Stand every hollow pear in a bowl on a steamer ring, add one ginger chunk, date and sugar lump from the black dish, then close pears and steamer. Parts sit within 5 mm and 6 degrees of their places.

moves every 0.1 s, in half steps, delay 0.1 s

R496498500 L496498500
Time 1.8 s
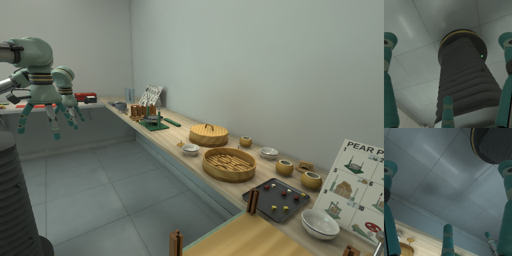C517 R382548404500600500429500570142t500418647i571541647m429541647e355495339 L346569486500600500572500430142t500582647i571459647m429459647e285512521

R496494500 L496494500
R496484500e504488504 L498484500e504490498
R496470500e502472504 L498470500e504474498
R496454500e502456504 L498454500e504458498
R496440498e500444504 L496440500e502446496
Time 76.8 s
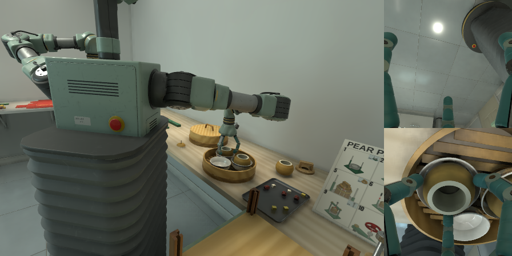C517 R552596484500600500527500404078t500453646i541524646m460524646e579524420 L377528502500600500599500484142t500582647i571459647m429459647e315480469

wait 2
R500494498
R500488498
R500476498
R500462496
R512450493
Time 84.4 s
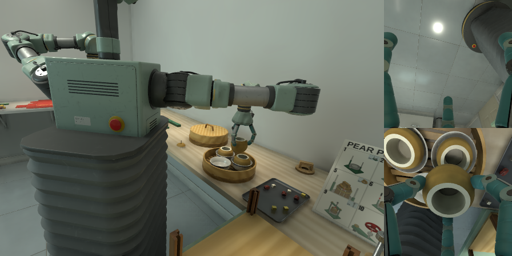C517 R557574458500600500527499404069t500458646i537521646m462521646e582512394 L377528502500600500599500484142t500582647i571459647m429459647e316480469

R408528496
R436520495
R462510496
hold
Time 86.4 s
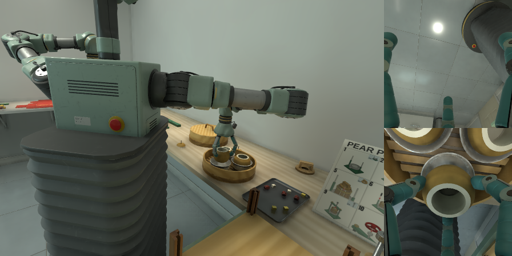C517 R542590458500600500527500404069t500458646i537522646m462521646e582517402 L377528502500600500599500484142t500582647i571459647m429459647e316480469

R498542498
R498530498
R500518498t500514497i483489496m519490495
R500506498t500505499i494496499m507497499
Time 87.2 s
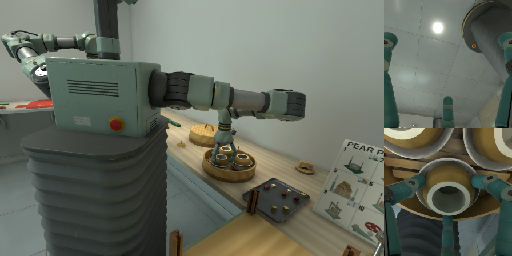C517 R542596458500600500527500404075t500455646i539524647m460523647e582519403 L377528502500600500599500484142t500582647i571459647m429459647e316480469

hold
Ri501500500
Rt500499500
R498496498
R498486498i501500500
R500472496
R506446490m500501500
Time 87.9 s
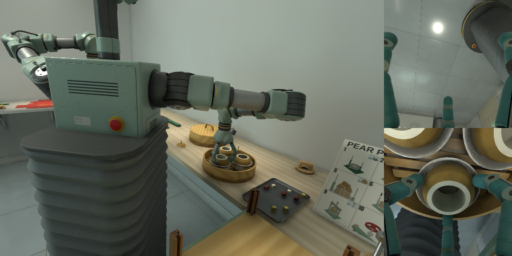C517 R542595458500600500527500404078t500453646i541524647m459523647e582519403 L377528502500600500599500484142t500582647i571459647m429459647e316480469

R513426477t500504500i496498500m504498500
R528426453t500512500i490494500m511494500
R543440426t500512500i490494500
R560464401t500512500i490494500m511494500
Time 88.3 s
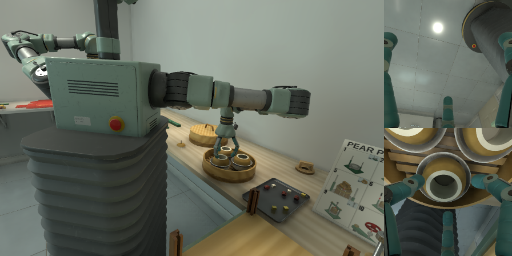C517 R544586454500600500527500404064t500460647i535521647m465520647e582513393 L377528502500600500599500484142t500582647i571459647m429459647e316480469

R569480385t500512500i490494500m511494500
R575492377t500512500i490494500m511494500e465448343
R577496375t500502499i497498499m503498499
R577496375t500509497i488493495m512493495
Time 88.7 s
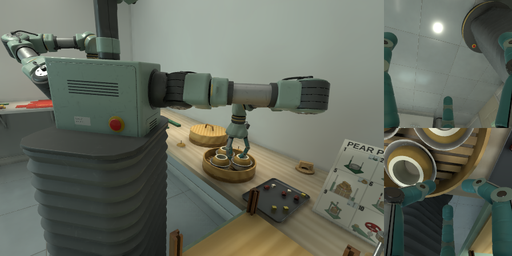C517 R555583437500600500527500404036t500475646i524514647m477513647e577505370 L377528502500600500599500484142t500582647i571459647m429459647e316480469

R579496374t500501500i497498500m502499500
R579496372500500500500t500508498i491495497m510495497e431454379
R579500372t500499502i502501502m498501502e429460391
R577514375t500503499i495497498m505497498e434472409
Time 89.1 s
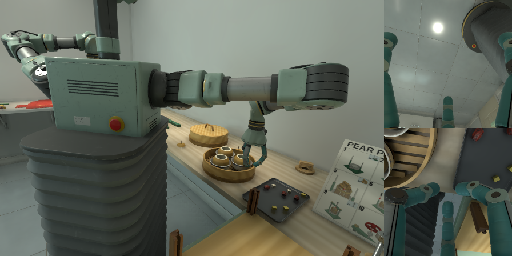C517 R569583415500600500527500404021t500480645i516509644m485509644e567497349 L377528502500600500599500484142t500582647i571459647m429459647e316480469

R575534379t500510496i488493494m512493494e445484428
R565562393t500499501i502501502m497502502e464504452
R554584412e483522473
R535582438
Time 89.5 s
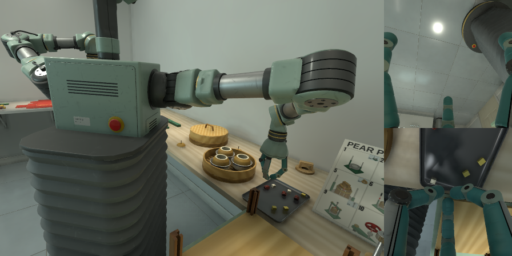C517 R579589399500600500527501404015t500483645i513507644m487507644e560497340 L377528502500600500599500484142t500582647i571459647m429459647e316480469

R520566463
R509540482
hold
hold
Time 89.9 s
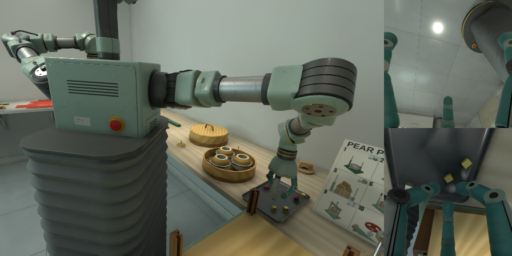C517 R583599393500600500527500404027t500479647i518511647m481511647e560500340 L377528502500600500599500484142t500582647i571459647m429459647e316480469

hold
hold
hold
R498512500
R498528500
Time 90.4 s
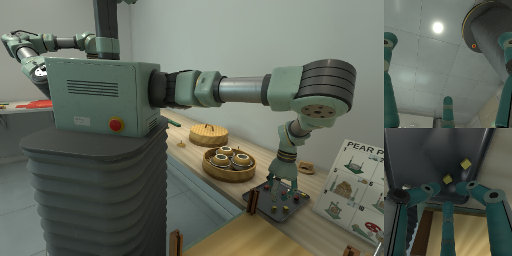C517 R583600393500600500527500404027t500479647i518511647m481511647e560500340 L377528502500600500599500484142t500582647i571459647m429459647e316480469

R498548502
R498558502
R498552502e517532517
R498538502
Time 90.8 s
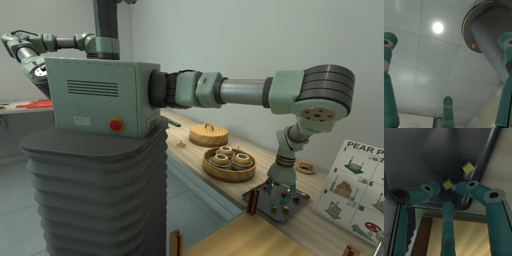C517 R583607394500600500527500404027t500479647i518511647m481511647e563504343 L377528502500600500599500484142t500582647i571459647m429459647e316480469

R498522500
hold
hold
Rt500504500i496498500m504498500
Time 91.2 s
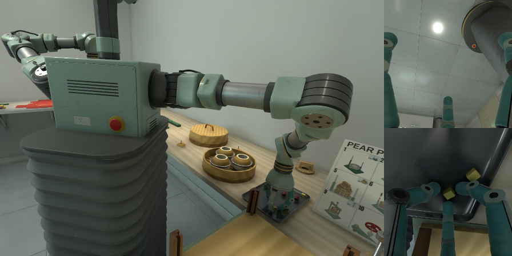C517 R583611394500600500527500404027t500479647i518511647m481511647e564506344 L377528502500600500599500484142t500582647i571459647m429459647e316480469

Rt500505500i495497500m505497500
Rt500505500
Rt500505500i495497500m505497500
Rt500505500i495497500m505497500
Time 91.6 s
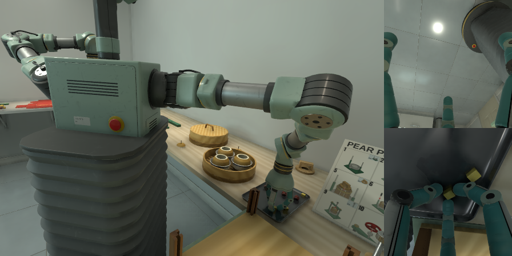C517 R583611394500600500527500404017t500484647i514508647m486509647e564506344 L377528502500600500599500484142t500582647i571459647m429459647e316480469

Rt500505500i495497500m505497500
Rt500502499i497498498m503498498
Rt500502498i496498497m504497497
hold
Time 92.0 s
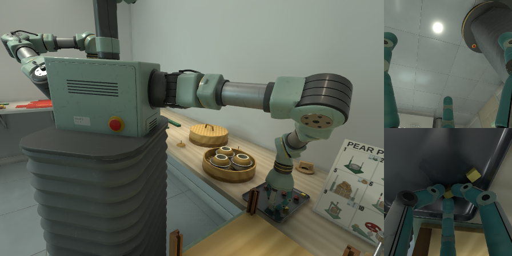C517 R583611394500600500527500404012t500486647i512507647m488507647e564506344 L377528502500600500599500484142t500582647i571459647m429459647e316480469

hold
Rt500503499
hold
hold
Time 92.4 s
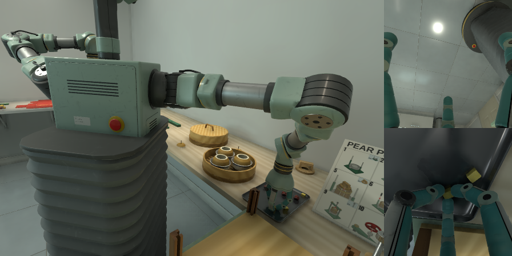C517 R583611394500600500527500404012t500485647i512507646m488507647e564506344 L377528502500600500599500484142t500582647i571459647m429459647e316480469

R500486498
R500470498
R498440500
R496414504e479462479
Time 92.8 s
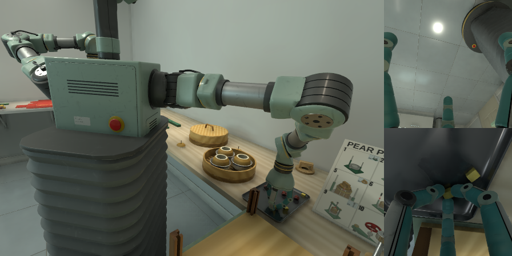C517 R583608394500600500527500404012t500486647i512507646m488507647e563504343 L377528502500600500599500484142t500582647i571459647m429459647e316480469

R493388522
R488376543
R481384575500498500500
R476402601i498498499e532482547
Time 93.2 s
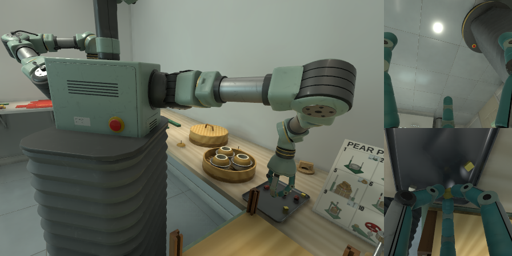C517 R582593398500600500527500404012t500486647i512507646m488507647e561497342 L377528502500600500599500484142t500582647i571459647m429459647e316480469

R471436623e553506574
R470462633e564522591
R470484637e567534603
R468494638e565544615
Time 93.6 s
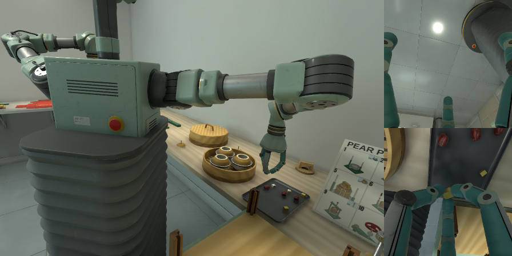C517 R578582419500600500528500404012t500486647i512506647m488507647e570498354 L377528502500600500599500484142t500582647i571459647m429459647e316480469

R468498638 L498498496
R468496638
R468500638
R470506631
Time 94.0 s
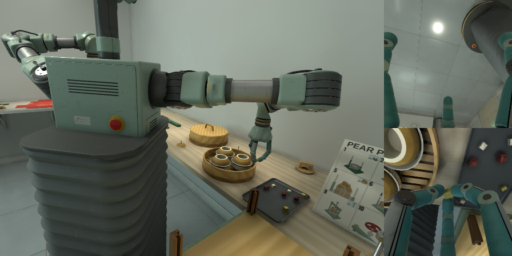C517 R573583441500600500527500404012t500486647i512506647m488507647e578505373 L377528502500600500599500484142t500582647i571459647m429459647e316480469

R473524615
R478538591
R485542561
R489536532
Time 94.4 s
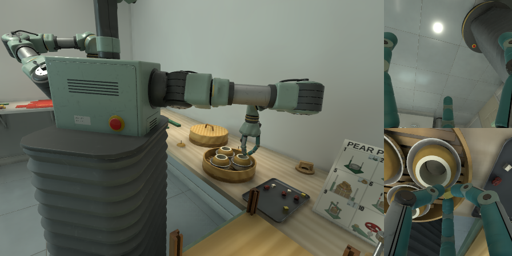C517 R570587456500600500527500404012t500486647i512506647m488507647e582512390 L377529502500600500599500484142t500582647i571459647m429459647e315480469

hold
hold
hold
hold
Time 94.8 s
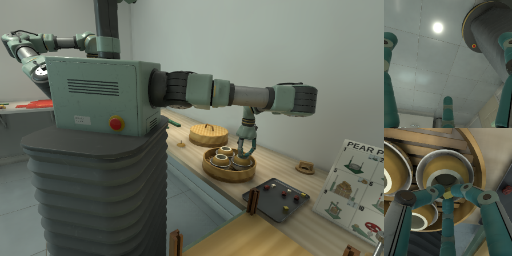C517 R569590459500600500527500404012t500486647i512506647m488507647e582513392 L377528502500600500599500484142t500582647i571459647m429459647e315480469

hold
Rt500502499i499499499m501499499
Rt500501500i499500500m501500500
R498498498t500498500i501501500m499501500
Rt500497500i503501500m498501500
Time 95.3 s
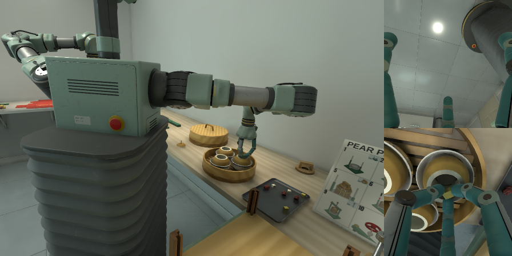C517 R569590459500600500527500404014t500484647i513507647m487508647e582513392 L377528502500600500599500484142t500582647i571459647m429459647e315480469

Rt500496500i504502500m496502500
hold
Rt500498500
Ri501501500
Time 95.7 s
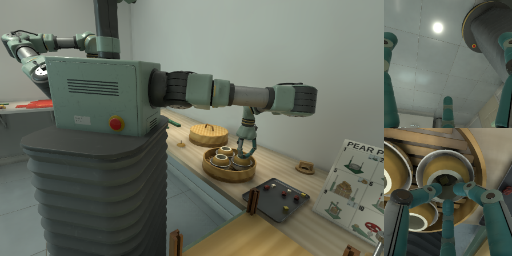C517 R569591459500600500527500404022t500481647i517509647m483510647e582513392 L377528502500600500599500484142t500582647i571459647m429459647e315480469

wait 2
R500486496
R502472490t500497500i502502500m498501500
R509456472500498500500
R518448449500494500500
R530458417500490500500
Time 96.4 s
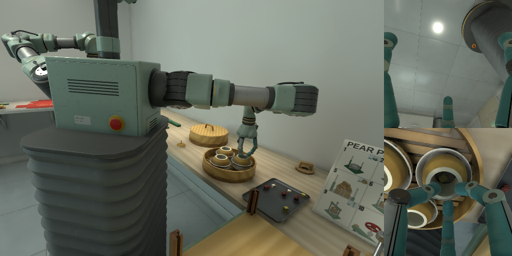C517 R570587457500600500528500404026t500478647i518511647m482511647e582511388 L377528502500600500599500484142t500582647i571459647m429459647e315480469

R539472392500488500500i501500500e479462395
R545486372500486500500e471462381
R548494364500486500500e463460379
R550496362500484500500
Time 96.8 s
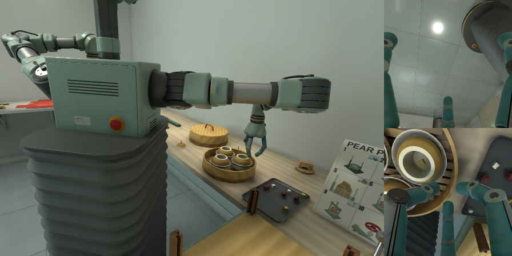C517 R576583441500600500534500406028t500478647i519511647m481511647e577505370 L377529502500600500599500484142t500582647i571459647m429459647e315480469

R550498362500484500500
R552498362500484498500
R550500360500486498500e442464404
R550514360500486500500e444472416
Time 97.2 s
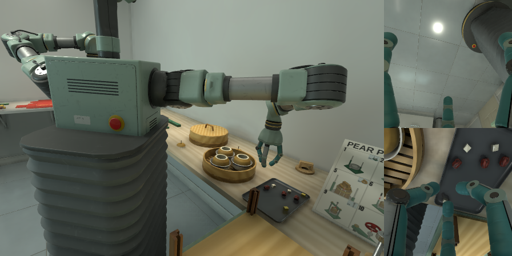C517 R584583420500600500542500409028t500478647i519511647m481511647e569497353 L377528502500600500599500484142t500582647i571459647m429459647e316480469

R548534364500486500500e451486430
R543562382500486500500e468508451
R536582404
R523582435500492500500
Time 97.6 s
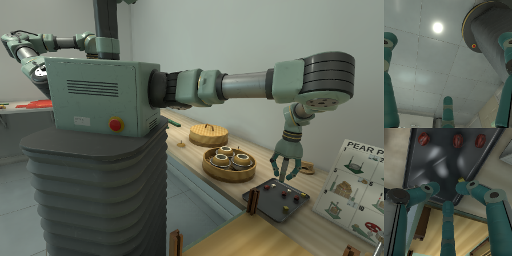C517 R592589400500600500549500413028t500478647i519511647m481511647e563497344 L377528502500600500599500484142t500582647i571459647m429459647e316480469

R512566461
R503538482
R500518492
hold
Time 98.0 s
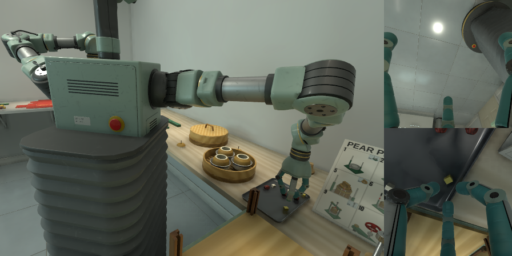C517 R594599393500600500551501414028t500478647i519511647m481511647e563500344 L377528502500600500599500484142t500582647i571459647m429459647e316480469

hold
hold
hold
R498512500
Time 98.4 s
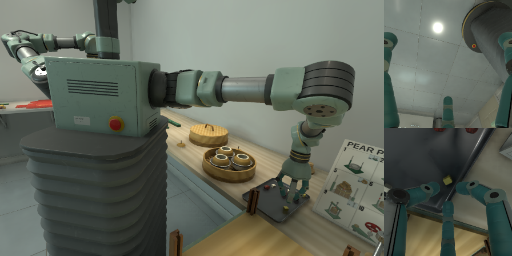C517 R594600393500600500551500414028t500478647i519511647m481511647e564500344 L377528502500600500599500484142t500582647i571459647m429459647e316480469

R496528500
R496548500
R494558500e517532519
R494552498e513528515
